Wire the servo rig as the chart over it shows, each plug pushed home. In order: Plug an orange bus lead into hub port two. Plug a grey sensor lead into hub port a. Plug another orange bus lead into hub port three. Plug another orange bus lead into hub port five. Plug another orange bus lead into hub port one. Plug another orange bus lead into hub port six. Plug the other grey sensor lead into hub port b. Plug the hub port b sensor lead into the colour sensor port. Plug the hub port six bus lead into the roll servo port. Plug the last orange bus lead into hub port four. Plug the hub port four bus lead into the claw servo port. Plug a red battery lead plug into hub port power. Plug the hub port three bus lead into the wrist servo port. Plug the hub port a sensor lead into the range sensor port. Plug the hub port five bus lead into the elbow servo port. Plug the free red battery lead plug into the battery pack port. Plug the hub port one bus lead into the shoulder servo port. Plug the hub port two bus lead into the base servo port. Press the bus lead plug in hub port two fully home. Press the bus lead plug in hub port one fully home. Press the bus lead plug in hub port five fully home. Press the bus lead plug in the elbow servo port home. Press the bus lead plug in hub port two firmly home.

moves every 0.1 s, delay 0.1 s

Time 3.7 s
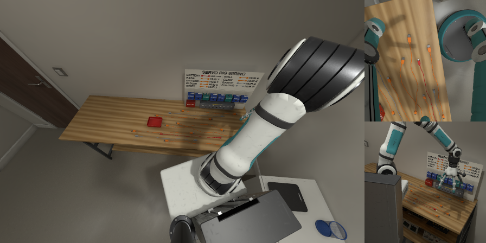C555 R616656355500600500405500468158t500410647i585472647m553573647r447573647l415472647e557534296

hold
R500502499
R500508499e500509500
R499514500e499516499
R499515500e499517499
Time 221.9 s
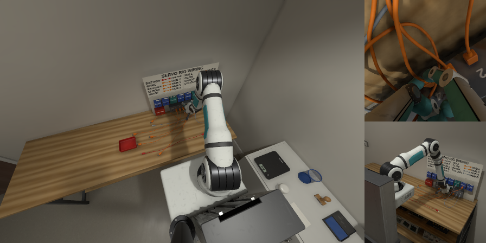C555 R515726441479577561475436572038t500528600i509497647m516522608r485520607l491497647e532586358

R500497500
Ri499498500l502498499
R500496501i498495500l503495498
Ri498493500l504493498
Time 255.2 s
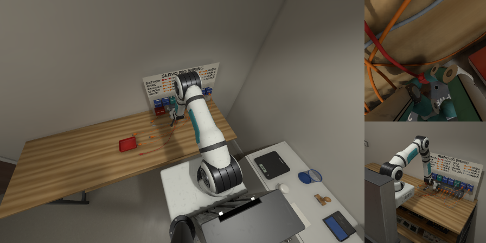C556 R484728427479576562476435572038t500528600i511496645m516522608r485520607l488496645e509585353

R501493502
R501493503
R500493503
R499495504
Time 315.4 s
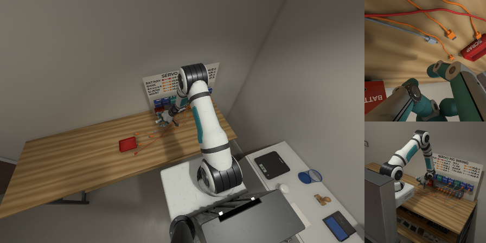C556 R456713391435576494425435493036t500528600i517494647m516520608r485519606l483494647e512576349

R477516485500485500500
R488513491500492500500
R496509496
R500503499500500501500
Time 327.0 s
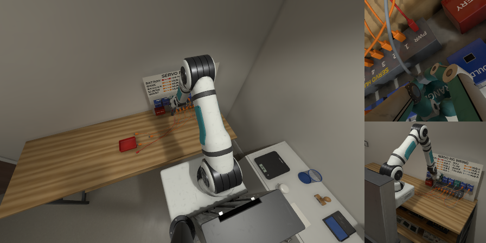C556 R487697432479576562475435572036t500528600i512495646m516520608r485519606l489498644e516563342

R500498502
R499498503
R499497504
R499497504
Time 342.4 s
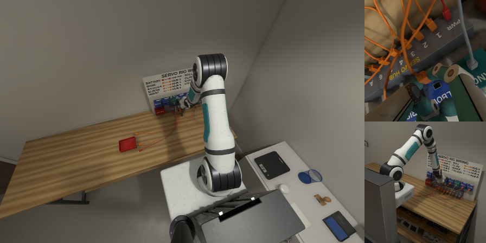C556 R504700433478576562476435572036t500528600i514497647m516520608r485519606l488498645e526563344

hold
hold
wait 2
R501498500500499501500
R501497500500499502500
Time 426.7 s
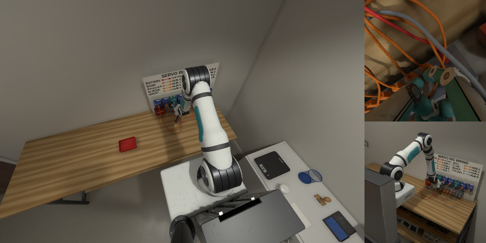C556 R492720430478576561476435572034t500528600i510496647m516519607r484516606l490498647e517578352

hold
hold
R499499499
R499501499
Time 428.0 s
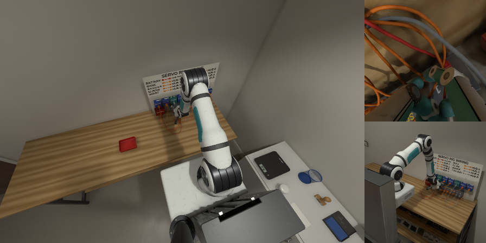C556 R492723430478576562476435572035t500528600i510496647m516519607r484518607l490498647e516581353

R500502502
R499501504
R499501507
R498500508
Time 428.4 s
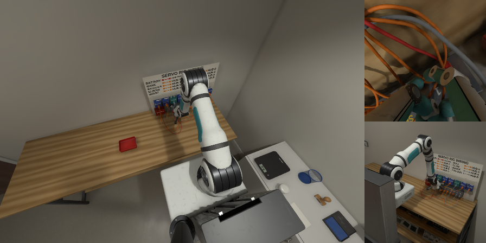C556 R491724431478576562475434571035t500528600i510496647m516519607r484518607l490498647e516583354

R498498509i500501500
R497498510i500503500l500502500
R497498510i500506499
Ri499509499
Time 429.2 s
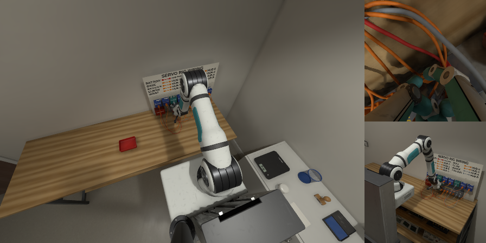C555 R491724434479576561475435572035t500528600i510495647m516519607r484518607l491494647e515584355

R498499508
R499499506
R500499504
R501499501
R501499500
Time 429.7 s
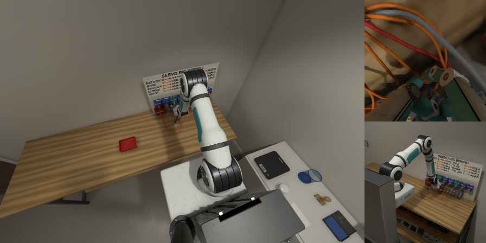C555 R491724433479576561475435572035t500528600i510497647m516519607r484518607l490496647e515583355

R502499500i500499499
Ri501496499
R501498501i501494500l502501500
Ri500495499l502503499
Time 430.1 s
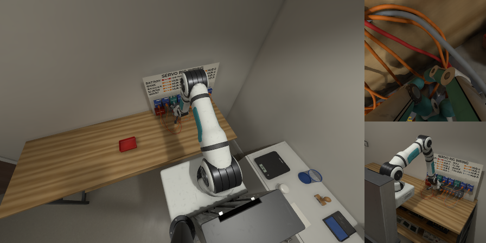C556 R491724432479576562475435572035t500528600i510496646m516519607r484518607l491497646e516583354

Ri500499500l503503499
Ri501502500l497499500
Rl494498501
Ri501502500
Rl494498501
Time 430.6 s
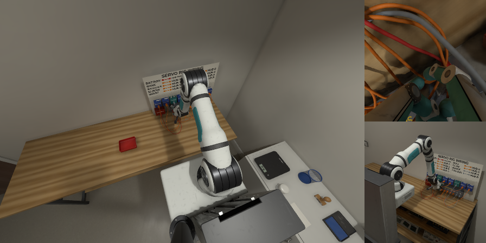C556 R491724432479576562475435572035t500528600i511495646m516519607r484518607l491496646e515583354

Rl498500500
Rl502501500
Rl503501500
Rl503501500
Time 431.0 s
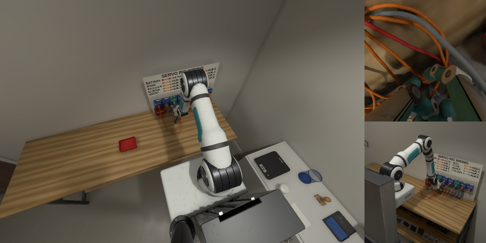C556 R491724432479576562475434571035t500528600i511496646m516519607r484518607l486495647e516583354

hold
hold
R502499497l502501499
R502498495l503501498
R503496492l502500499
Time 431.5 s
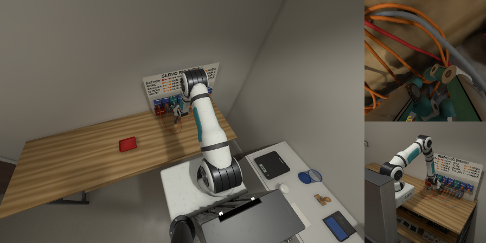C556 R491724432479576562475434571035t500528600i512496646m516519607r484518607l489496647e516583354

R504494489l499500500
R505495489
R504495492
R502497495
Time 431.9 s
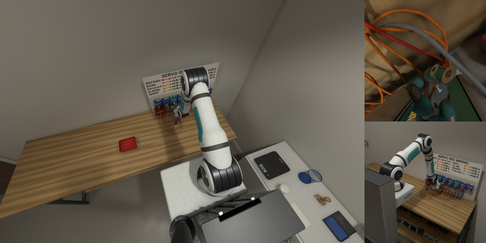C556 R493722428479576562476435572035t500528600i512496646m516519607r484518607l490497646e516580353

hold
hold
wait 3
R501499498
hold
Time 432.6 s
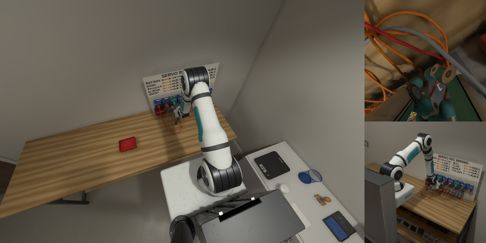C556 R493722427479576562475435572035t500528600i512496646m516519607r484518607l489497647e516579352

hold
hold
R502498495
R504497490
R507495483
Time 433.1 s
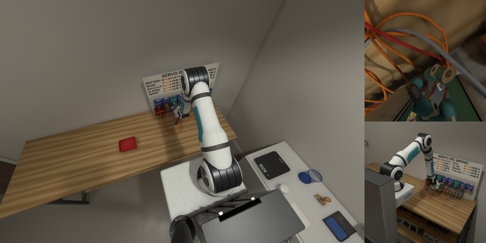C556 R493722426479576562475435572035t500528600i512496646m516519607r484518607l489497647e516579352

R509492478
R512489471
R516487467
R523486470
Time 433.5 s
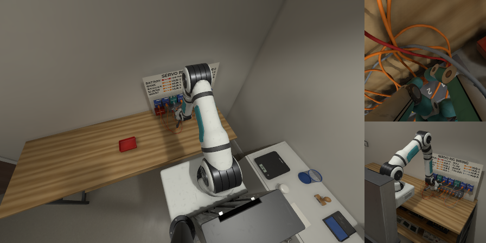C556 R496719417479576562476435572035t500528600i512496646m516519607r484518607l489497647e518574350

R530487478
R537490490
R542494501
R545497510
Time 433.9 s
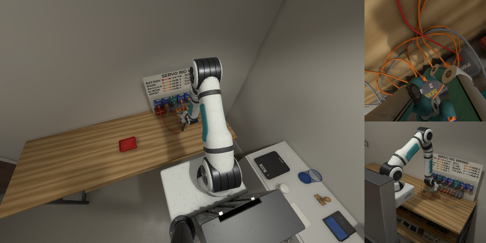C555 R506714408479576562475435572035t500528600i512496646m516519607r484518607l489497647e526567348

R544499516
R539500518
R532501516
R522501511
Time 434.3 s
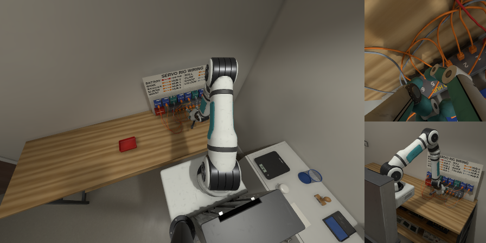C556 R526714414478576562475434571035t500528600i512496646m516519607r484518607l489497647e539568349

R514500507
R507500503
hold
hold
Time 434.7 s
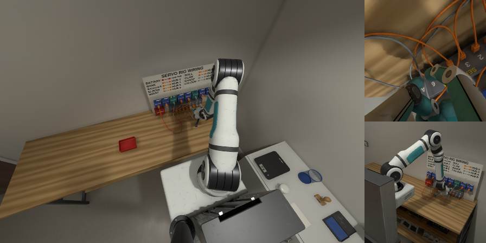C556 R533714418478576562475435571035t500528600i512496646m516519607r484518607l489497647e544570349

R500499499
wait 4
R500499499
hold
hold
R499501503
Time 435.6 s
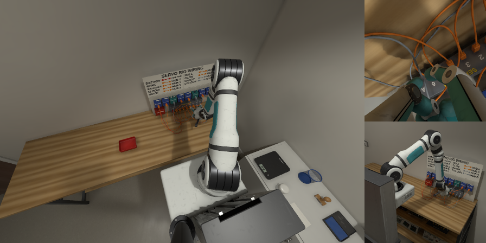C556 R533714418479576562475435572035t500528600i512496646m516519607r484518607l489497647e544570350

R497503508
R495507514
R493509519
R492510523
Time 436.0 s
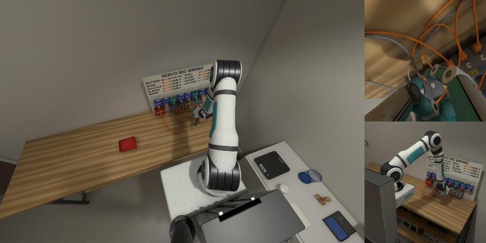C556 R531716422479576562475435572035t500528600i512496646m516519607r484518607l489497647e543572351

R491510525
R491509524
R492507522
R494505519
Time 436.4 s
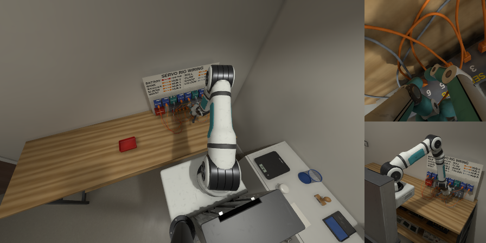C556 R528721432479576562475435572035t500528600i512496646m516519607r484518607l489497647e540579355

R495505516
R496503513
R496503510
R497501507
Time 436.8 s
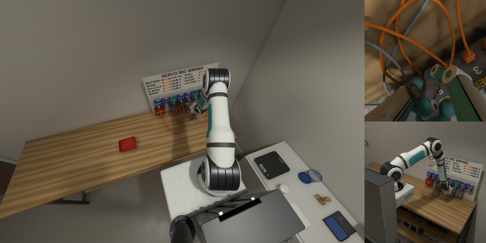C556 R525724439479575562476434571035t500528600i512496646m516519607r484517607l489497647e538584357

R499501504
R500500501
hold
hold
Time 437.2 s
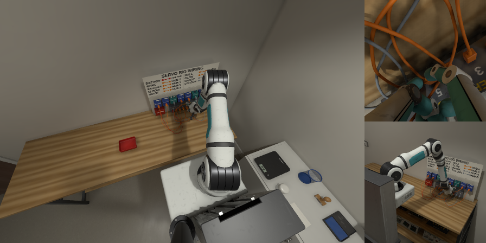C556 R525724442479575562476434571035t500528600i512496646m516519607r484517607l489497647e538585358

Ri498501500l502500500
hold
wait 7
R499499501
R499499503
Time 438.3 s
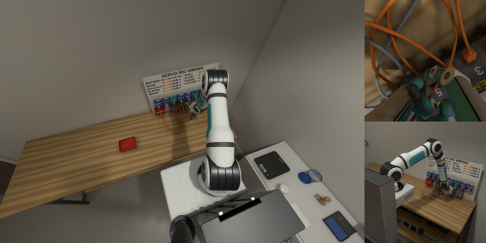C556 R525724442479575562476434571035t500528600i510497646m516519607r484517607l490497647e538585358

R498499505
R498499507
R497499507
R497498508l499502500
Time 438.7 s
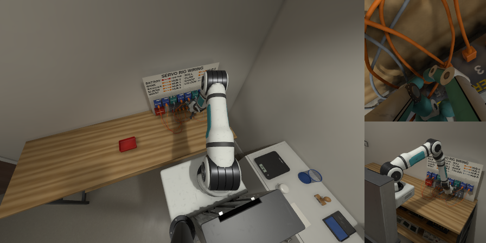C555 R524724444479575562475434571035t500528600i510496647m516519607r484517607l491495647e537586358

R497498509i500503500l499505500
R497498509i500506500l498508500
Ri500509500l498510500
Ri499511500l499510500
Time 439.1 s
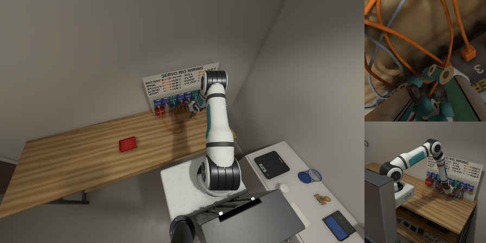C555 R523724445479576562476435572035t500528600i509494647m516519607r484517607l491494647e537587359

Ri499511499l499510499
R497498510501500500500
hold
hold
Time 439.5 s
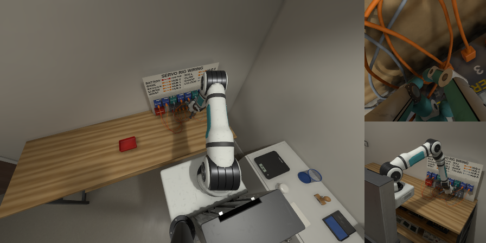C555 R523724445479576562476435572035t500528600i508496647m516519607r484517607l490496647e536587359

R498498509
R499499507
R500499505
R500499502
R500498501
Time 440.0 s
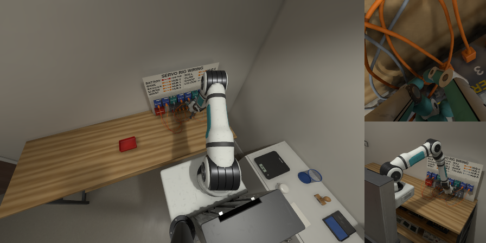C555 R524724444479576562475435572035t500528600i509498647m516519607r484517607l490498647e537586359

R501498501i502497500l501498500
Ri504493501l503495500
Ri504492501l503493500
Ri504494500l503495500
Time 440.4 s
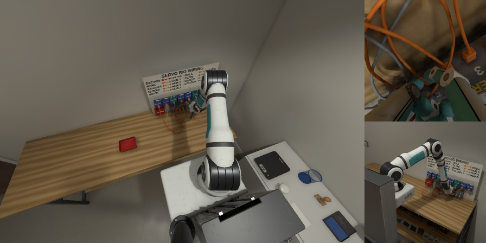C556 R524724443479576562476434571035t500528600i510496647m516519607r484517607l490496647e537586358

Ri501499500l502498500
Ri498504499l501502499
Ri499504500l501500499
Ri499503500
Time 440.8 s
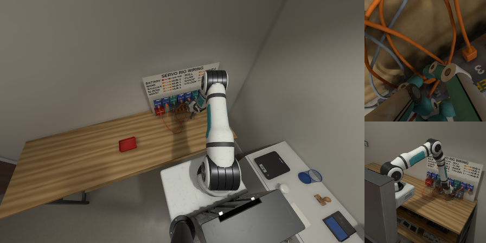C556 R524724443479575562475434571035t500528600i512493647m516519607r484517607l492494647e537586358

R500499499i500502500l501498500
Ri500503499l501497500
Ri500504499
Ri500505499l502498500
Ri500504499
Rl503500500
Ri499501499l503501499
Ri498499499l503502498
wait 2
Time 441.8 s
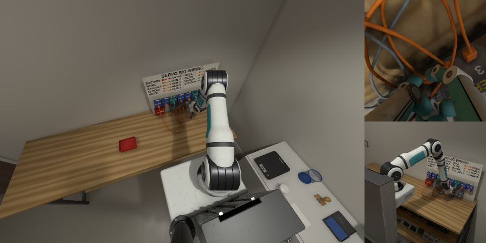C556 R524724443479575562475434571035t500528600i512497646m516519607r484517607l492492647e537586358

R501499497
R502498494
R504495488i500500501l500501499
R506493482
R508491476l498501500
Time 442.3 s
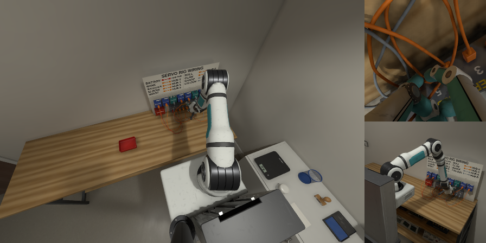C556 R525724441479575562475434571035t500528600i511497646m516519607r484517607l493494647e538584357

R510490471l497502500
R511488467
R512487466l498501500
R510488472
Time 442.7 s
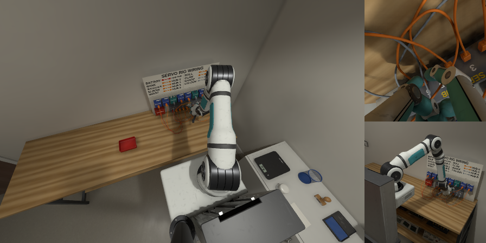C556 R529720429479575562476434571035t500528600i511497647m516519607r484517607l490495646e540577354

R507491479l499501500
R504495489
hold
hold
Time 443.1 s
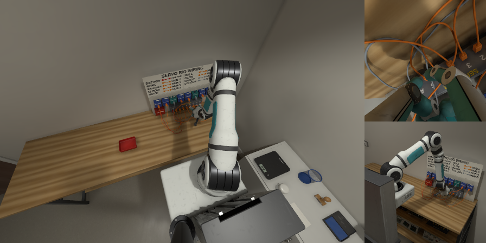C556 R532716421479575562476434571035t500528600i511497647m516519607r484517607l489496646e543572351

R498495496
R496490492
R492482488
R488476486
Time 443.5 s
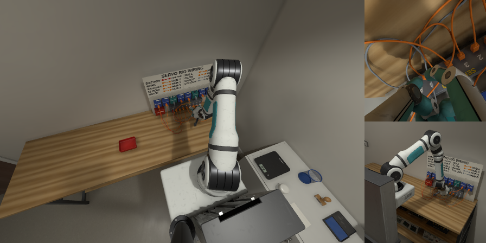C556 R531714419479575562475434571035t500528600i511497647m516519607r484517607l489496646e542570349

R481469488
R475465493
R471465501
R469468509
